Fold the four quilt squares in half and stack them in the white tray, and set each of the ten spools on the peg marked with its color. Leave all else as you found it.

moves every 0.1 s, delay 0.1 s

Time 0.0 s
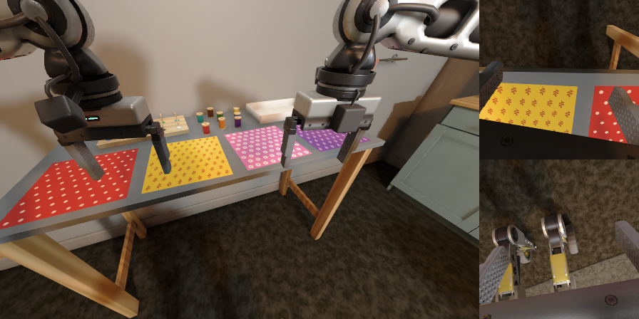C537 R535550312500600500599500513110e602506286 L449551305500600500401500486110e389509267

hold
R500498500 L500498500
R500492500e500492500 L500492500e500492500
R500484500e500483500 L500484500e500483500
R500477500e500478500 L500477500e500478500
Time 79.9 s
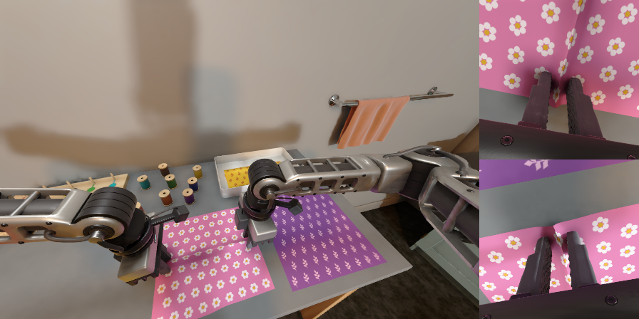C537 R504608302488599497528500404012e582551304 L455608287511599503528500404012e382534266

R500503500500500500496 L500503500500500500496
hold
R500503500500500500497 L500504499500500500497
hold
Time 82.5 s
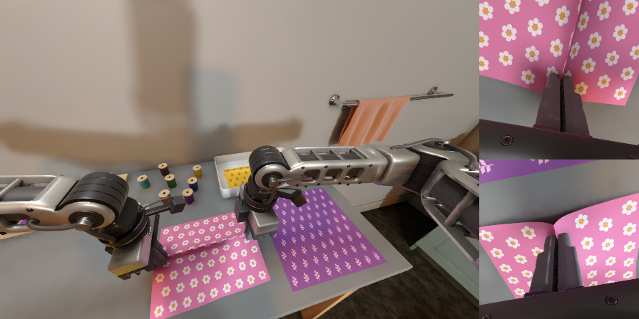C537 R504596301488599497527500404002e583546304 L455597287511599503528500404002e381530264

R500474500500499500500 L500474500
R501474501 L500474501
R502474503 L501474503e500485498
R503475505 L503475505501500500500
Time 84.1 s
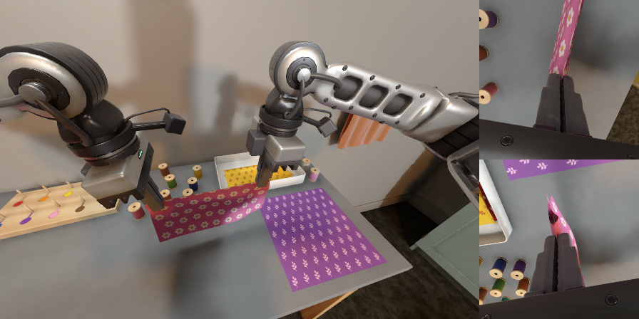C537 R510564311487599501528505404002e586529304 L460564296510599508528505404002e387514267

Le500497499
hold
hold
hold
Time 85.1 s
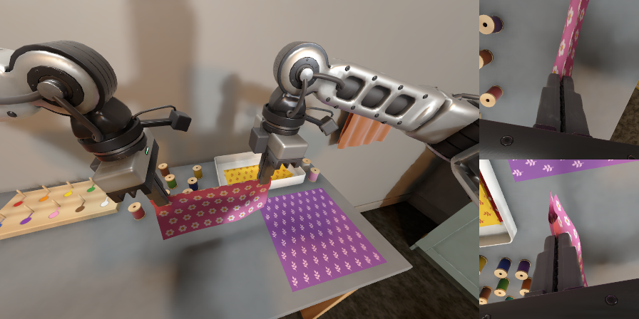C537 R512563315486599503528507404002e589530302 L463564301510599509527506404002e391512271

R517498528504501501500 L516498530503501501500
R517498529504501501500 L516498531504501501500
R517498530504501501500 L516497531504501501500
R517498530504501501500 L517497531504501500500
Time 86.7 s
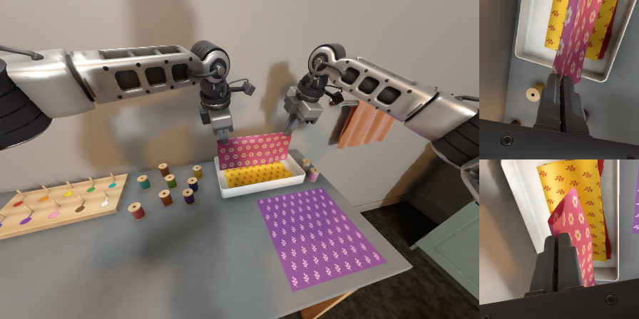C537 R537563370480595524524528407002e589533302 L488563357504595530524528407002e432516293

R502511530505500501500 L502511531505500501500
R499516527506500501500 L499516528506500501500
R497519524506500501500 L497519524506500501500
R497520518 L497521518
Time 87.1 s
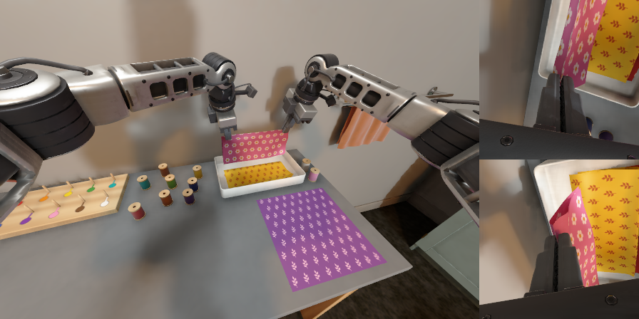C537 R538569382479593531523536409002e584535305 L489569370503593537523535409002e440521295

R498521511 L497521512502500500500
R498516506 L498516507
R499509503501501500500 L498510503
R499504502 L499504501
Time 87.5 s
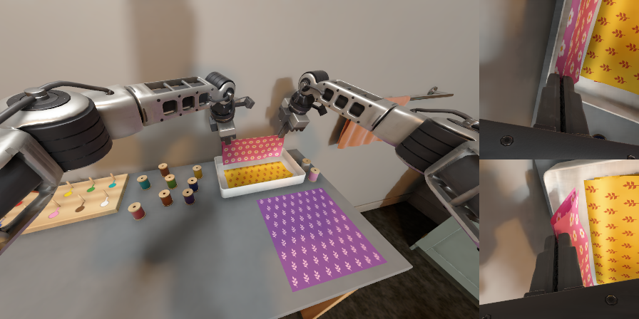C537 R537577387479592533523538410002e582538306 L487577374503592539523538410002e441525296

hold
R500500500
L500500500
hold
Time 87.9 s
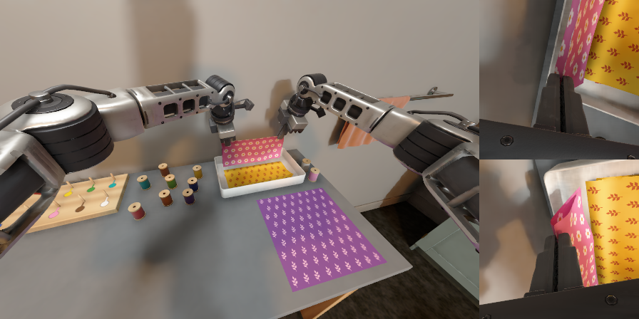C537 R537577387479592534522538410002e582538306 L487577375503592539523538410002e441526296

hold
hold
hold
hold
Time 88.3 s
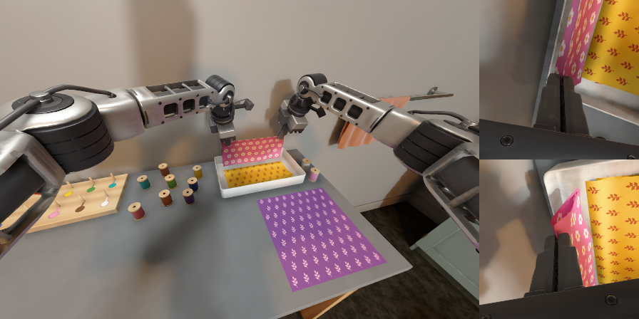C537 R537577387479592534522538410002e582538306 L487577375503592539523538410002e441526296

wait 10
R500501500 L500501500
R500503499 L500503499
R501507497 L500507498
R502509496499499500500 L500509497499500500500
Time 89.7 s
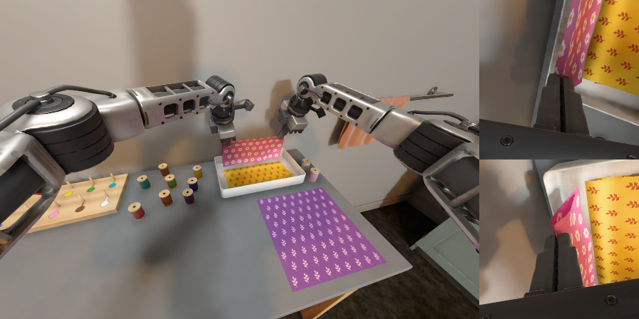C537 R537579387479592534523538410002e583539305 L487579374503592539523538410002e441526296

R503510494 L501510494
R503509491499500500500 L502509491499500500500
R503508489 L503508489
R503508488499500500500 L503508488499500500500
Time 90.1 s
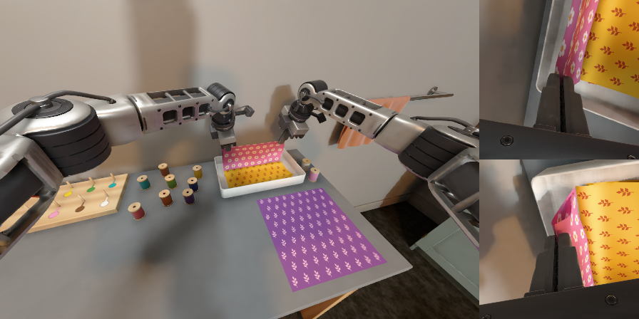C537 R538582384479592532523537410002e586541304 L488582371503592538523536410002e438527296

R503509488498500500500 L503508488498500500500
R503509488498500499500 L503509489498500500500
R503509488498500499500 L503509489498500500500
R503509489498500500500 L502509488498500499500
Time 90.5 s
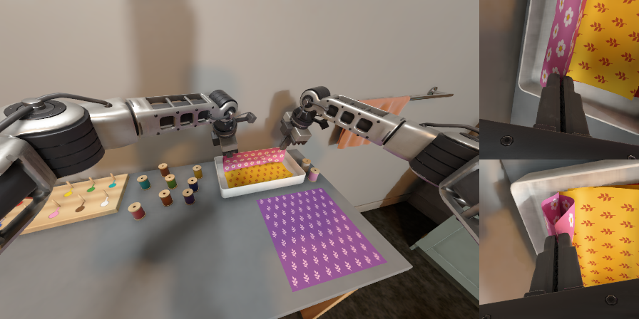C537 R539586378480593530524535409002e590543301 L489586366503593536523534409002e436528296

R503509489498500500500 L502509488498500499500
R503509489498500499500 L503510489498500500500
R503510489498500499500 L503510489498500500500
R503510489498500500500 L503510489498500499500
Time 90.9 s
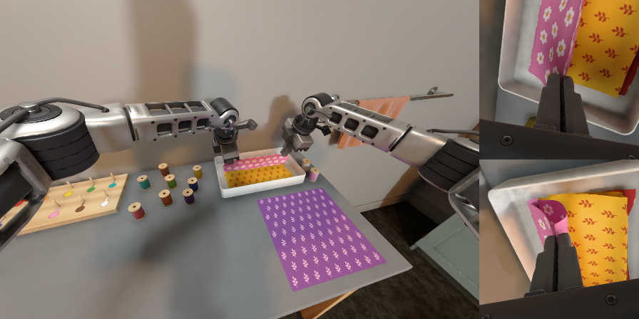C537 R541590374480594527524532408002e593544299 L491590361504594533523531408002e434529296

R503510489498500500500 L502509489498500499500
R503510489498500499500 L502510489498500500500
R503510489498500499500 L503510489498500500500
R503510489497500500500 L503510490498500500500
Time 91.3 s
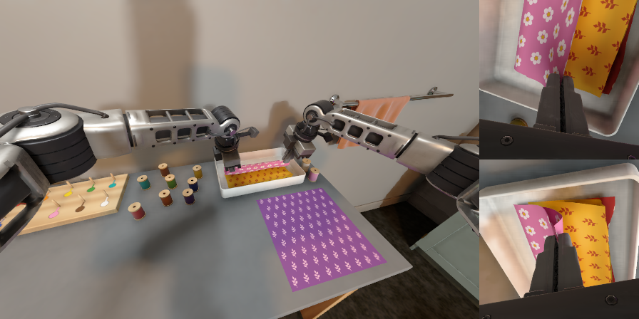C537 R542595368481595524524529407002e596546297 L492595355505595530524528407002e433531296

R502510490 L502510489498500499500
R502510490498500499500 L502510489498500499500
R503509490498500499500 L502509491498500500500
R503508492 L502508492498500500500
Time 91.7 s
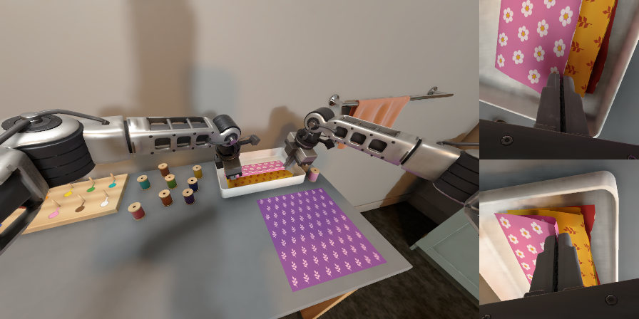C537 R543600363482596521524525406002e598547295 L493599351505596527524525406002e432533296

R502506495499500500500 L502506494
R500503497 L501503497
R500501498 L500501499
hold
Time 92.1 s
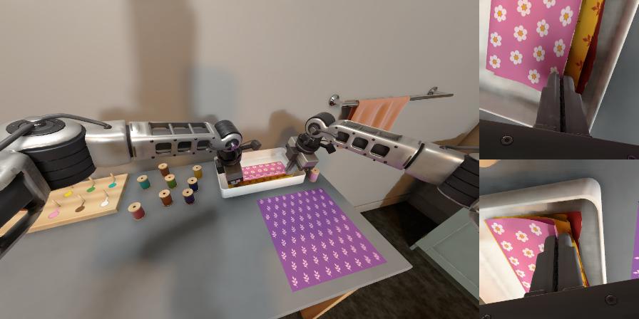C537 R544601362482596520524524406002e599548294 L494601349506596526524524406002e432533296

hold
hold
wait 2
R500500500500500500520 L500500500500500500520
hold
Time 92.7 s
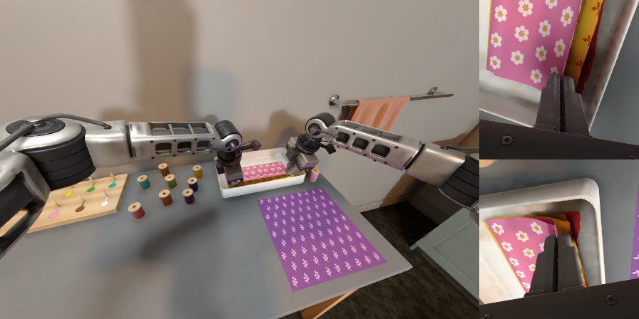C537 R544601362482596520524524406002e599548294 L493601349506596526524524406022e432533296

hold
hold
hold
hold
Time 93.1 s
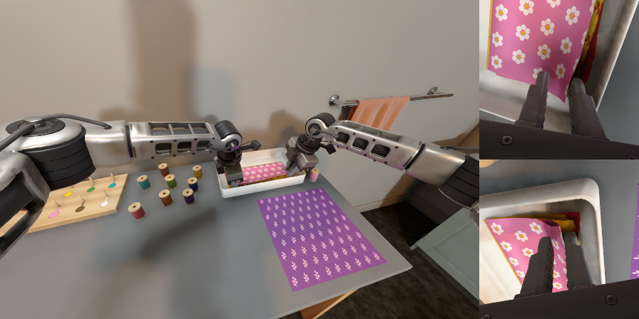C537 R544601362482596520524524406022e599548294 L493601349506596526524524406022e432533296

hold
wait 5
R500498500 L500498500
R500495500499500499500 L500495500499500500500
R500488500 L500488500
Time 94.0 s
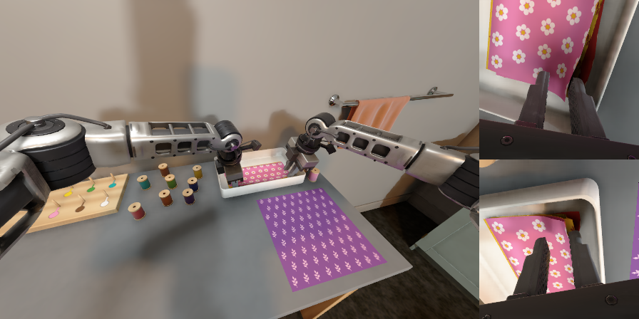C537 R544600362482596520524524406022e599548295 L494600349506596526524524406022e432533296

R500480500498500499500 L500481499498500499500
R503477496497500499504 L503477495497500499504
R506479489496500499500 L506478489496500499500
R511482481496500499507 L511483480496500499507
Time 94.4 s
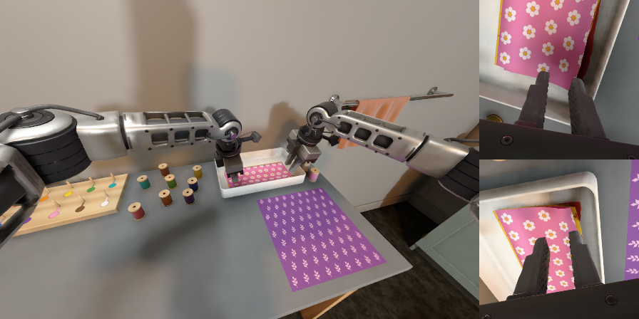C537 R544592360483597517524520405026e599544295 L495592348507597522524520405026e431529295

R515486475496500499500 L515487474496500499500
R512492478496500499500 L513492478497500499500
R506497489 L506496489
R501500498 L501500498499500500500
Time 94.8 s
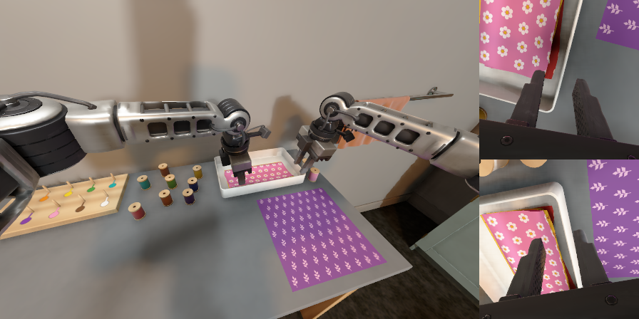C537 R549587352485598511525515404030e604542291 L500587339508598518524515404031e431526295

hold
hold
R508499487498500500505e508502493 L508498488498500499505
R515498474497501499508e517502483 L516497476496500499508
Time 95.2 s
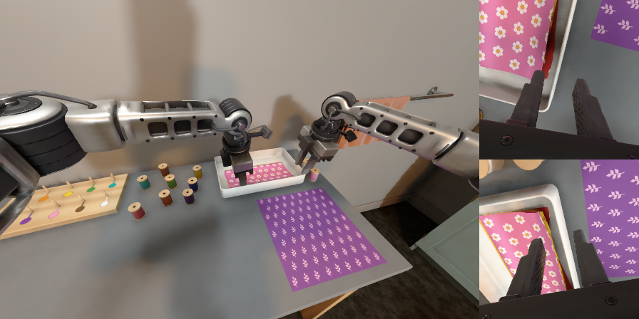C537 R550587351485598511525514404032e606542289 L500587338508598517524514404031e432527295

R520501471497501499500 L520500472496500500500
R521505473497500499500 L521505473497500499500
R521510473496500499500 L521511474497501499500
R521510473496500500505 L521510474497501499505
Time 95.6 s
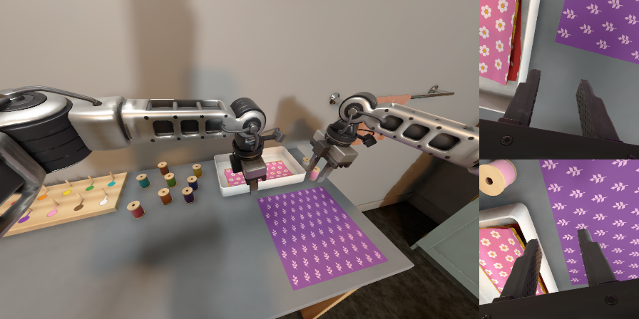C537 R560587337487599505524509403038e614541279 L510587325510599511524508403039e436526296

R521510473496501500500 L521510474496500499500
R521510474496501499503 L521510475496500499503
R521511474496500499500 L521510475497501499500
R520511474497500499500 L520511475497501499500
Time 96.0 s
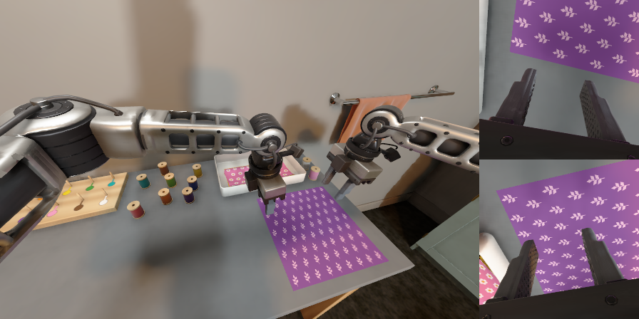C537 R569592325487599500523503403046e621540268 L519592313511599506523503403047e443528296

R517515479497501499500 L517516479497500500500
R513520485 L512520485498500500500
R507524492 L506523492
R502523497 L502523497
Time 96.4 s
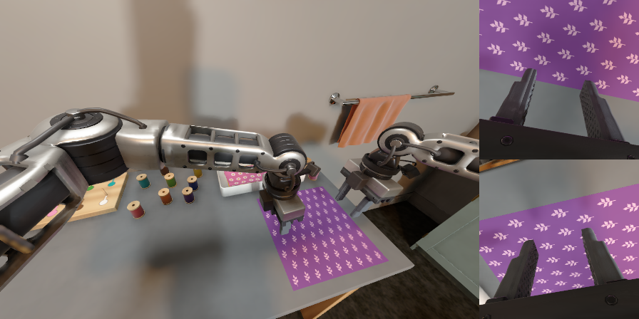C537 R575599318488599498523500403046e623539261 L525599306511599503523500403047e448533296

R500518500 L500518500
R500511500 L500511501
R500505500 L500505500
hold
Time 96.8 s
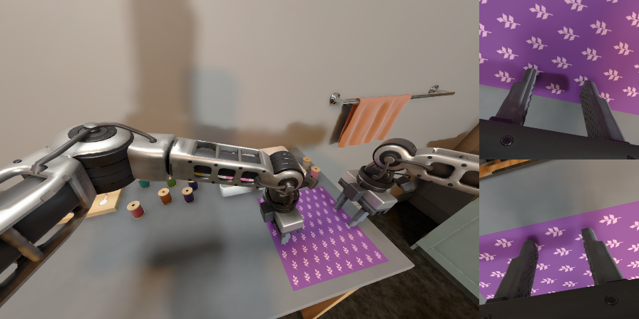C537 R575606318488599498522500403046e623540261 L525606306512599503523500403047e448536296

R500500500 L500500500
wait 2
R500501500 L500502500
R500502500 L501503500
R500503500 L501504500
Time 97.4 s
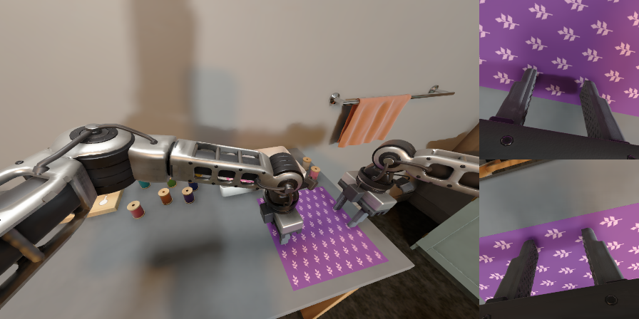C537 R575606318488599498522500403046e623540261 L525606306512599503523500403047e448537296

R499503500 L500504500
R499504500 L500505500
R499504500499500500494 L500505500500500500494
L500504500
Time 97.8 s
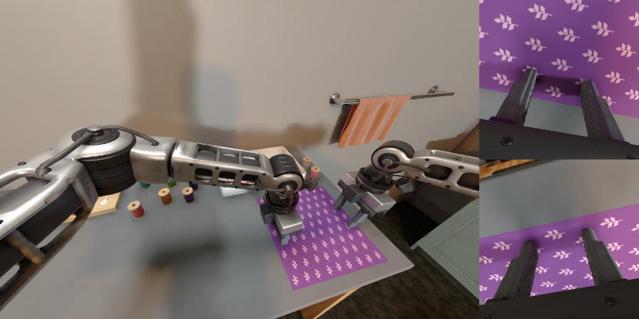C537 R575606318489599497522500403041e623540262 L525607306512599503523500403043e449537297

hold
R500503500 L500503501
R500503500500500501494 L500503501500500500493
hold
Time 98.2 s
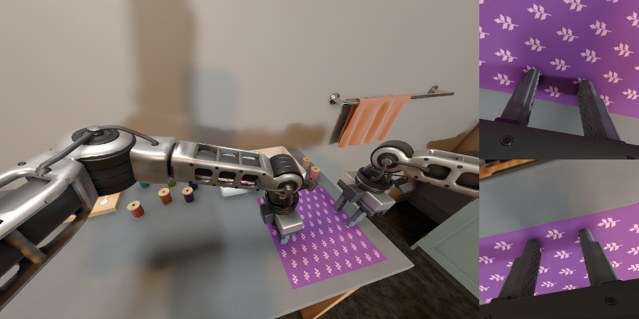C537 R575606318488599497522500403035e623540262 L525606306512599503523500403035e449537297

R500503500500500500493 L500504501500500500494
hold
R500503500500500500494 L500503500500500500494
hold
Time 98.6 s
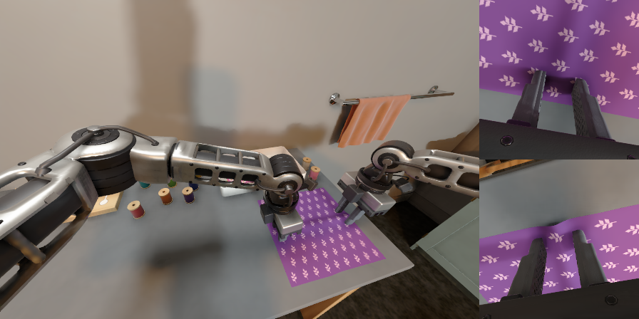C537 R575606318489599498522500403023e623540262 L525606306512599503523500403024e449537297

R500503500500500501494 L500504500500500500494
hold
R500503500499500500494 L500504500499500500493
hold
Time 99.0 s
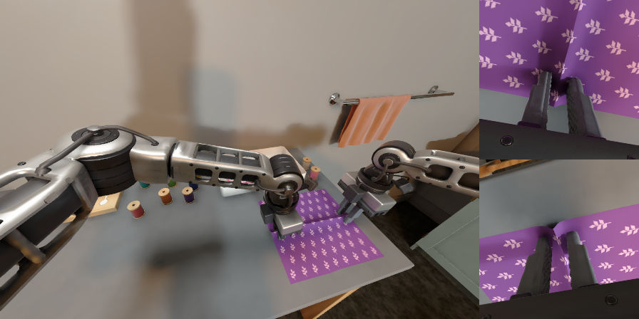C537 R575606318488599497522500403012e623540262 L525606306512599503523500403012e449537297

R500503501500500500496 L500504501500500500496
hold
R500503500500500500497
hold
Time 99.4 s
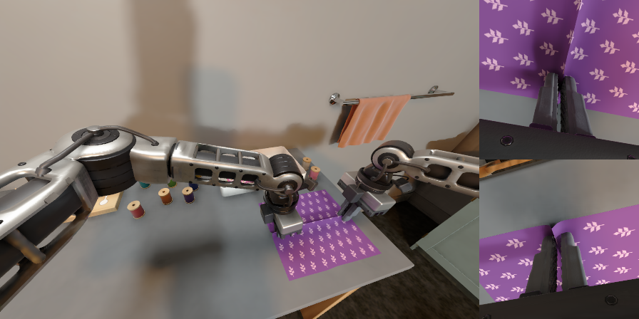C537 R575606318488599498522500403002e623540262 L525606306512599503523500403006e449537297

L499503500500500500495
R500504500
L500504500
hold
R500503500
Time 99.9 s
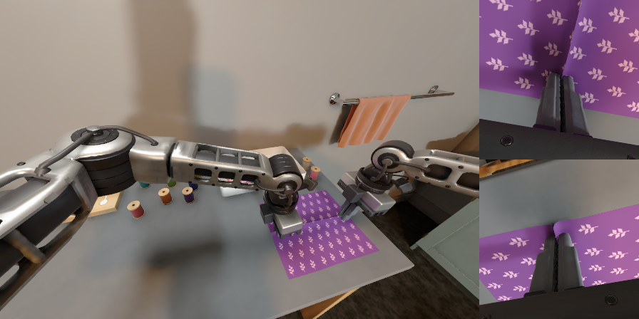C537 R575606318488599498522500403002e623540262 L525606306512599503523500403002e448537297

hold
R500504500
hold
hold
R500503500
hold
R500504500
hold
hold
R500503500
hold
R500504500
hold
hold
hold
R500503500
hold
hold
R500504500
hold
hold
hold
R500503500
hold
R500504500
hold
hold
hold
R500503500
hold
hold
R500504500
hold
hold
hold
hold
R500503500
hold
hold
R500504500
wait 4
R500503500
hold
hold
R500504500
hold
hold
R500501500 L499501500
R500497500 L499498500
R500490500 L500490500
R500482500 L500482500
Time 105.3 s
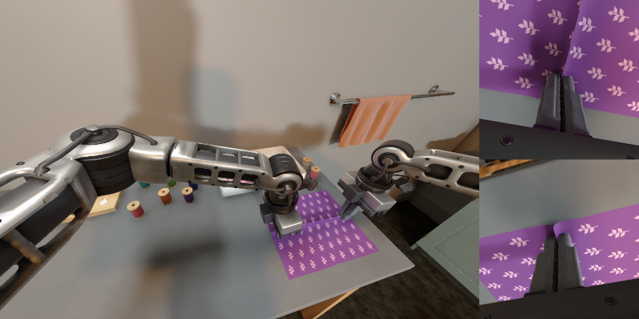C537 R575605318488599497522500403002e623540261 L525605306512599503523500403002e448536296

R500477500 L499477500
R500475500499499500500 L499475500499500501500
R501474500 L500474500
R500474500 L500474500
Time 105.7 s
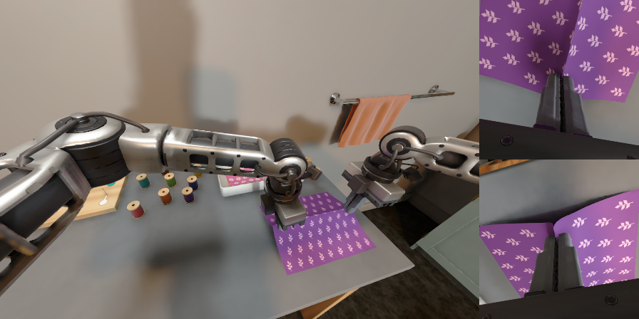C537 R575593318488599497523500403002e623538261 L525594306512599502523499403002e447530296

R499474501 L498474501
R498475502 L498474502
R497476503500500501500 L497475503
R496475505501500501500 L495476504501500501500
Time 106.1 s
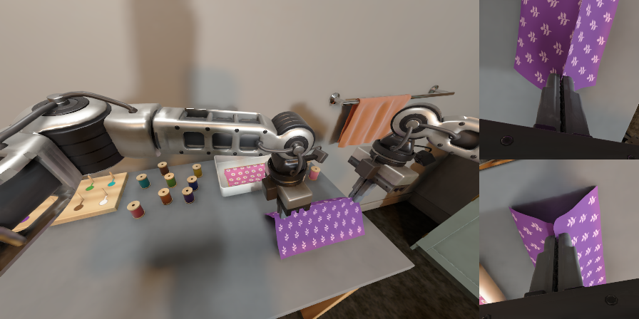C537 R574583318488599497523500403002e623537262 L524583307512599502523499403002e446524296

R494475506502500500500 L494476505502499501500
R493476506502500500500 L493476507502499501500
R493476507 L492476508502500500500
R493477507501500500500 L492477507
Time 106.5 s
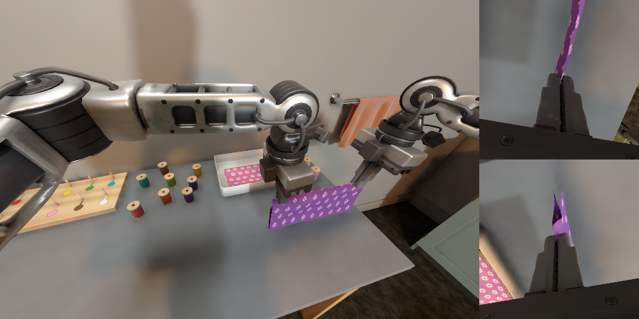C537 R571571321487599499523502403002e621536267 L521571310511599505523503403002e444519295

R493479507502500500500 L493478506502500501500
R494482506 L494482505
R496488504 L496487504
R497493502501500500500 L497493503
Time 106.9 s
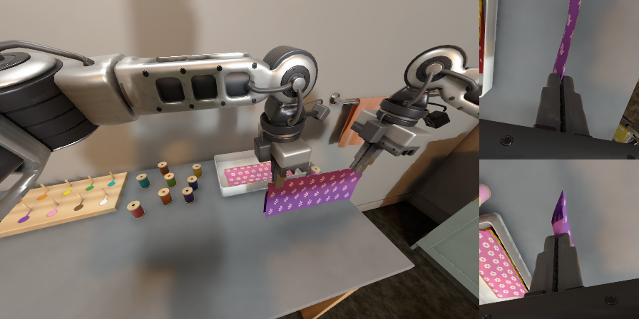C537 R569564324487599501523504403002e619536272 L519564312510599507523504403002e442515294

R499497501 L499497501
L500499500501500500500
hold
R500500500
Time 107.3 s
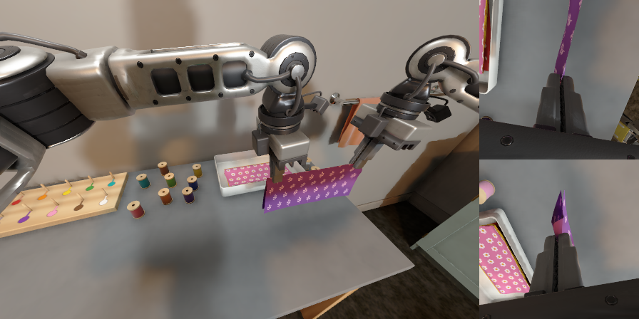C537 R568562324487599502523505403002e619535272 L518562312510599508523505403002e442514294

hold
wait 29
R498500503 L498500503
R495499507501500501500 L495499507501500500500
R490498514502500501500e494497511 L489498514502500500500
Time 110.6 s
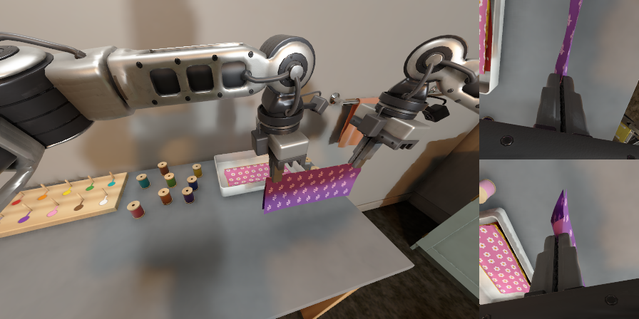C537 R567562325486599502523506403002e618536273 L517562314510599508523506403002e441514294

R485497520503499500500 L485497519503500501500
R482497525504499500500 L482498524504499501500
R480498528504500501500 L480498527504499501500
R479497529504500502500 L479496528504500501500
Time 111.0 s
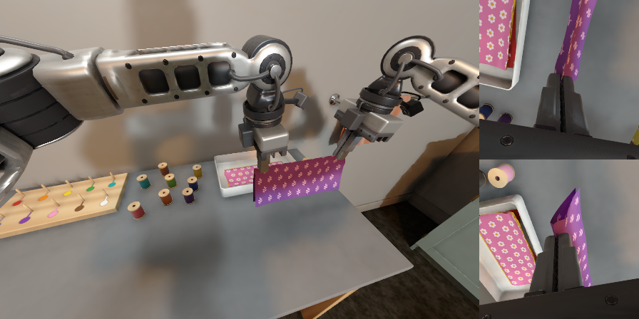C537 R560562336485599507524510403002e612536283 L510562324509599513524511404002e437514294

R479497529505499501500 L480496528505500501500
R481497529505500501500 L481497529505499501500
R482498530505500501500 L482499530505499501500
R484500532505500501500 L484501531505500501500
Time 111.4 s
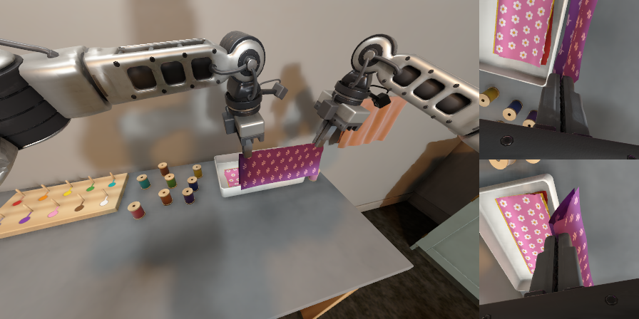C537 R551561349484598513524517404002e604536292 L501561337508598520524518405002e433515293

R485502533505500501500 L485501532505500502500
R486502533505500501500 L486501532505500502500
R487502533506500501500 L487503533505500501500
R488503533506500501500 L487504533505500501500
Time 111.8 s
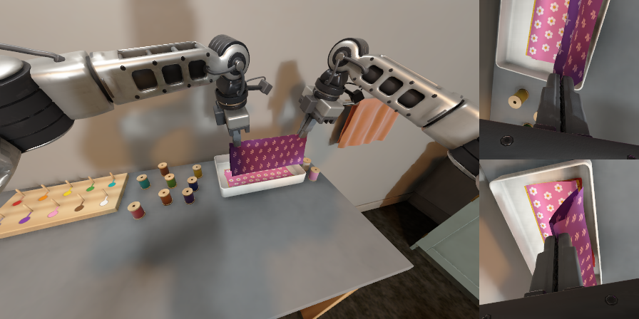C537 R545561364482596520524524406002e595536299 L495562351506596527524525406002e434516294

R488505533505500501500 L488504533505500501500
R489507532505500502500 L489506532505500501500
R490510531506500502500 L490510531506500502500
R492515528506500501500 L492515528506500502500
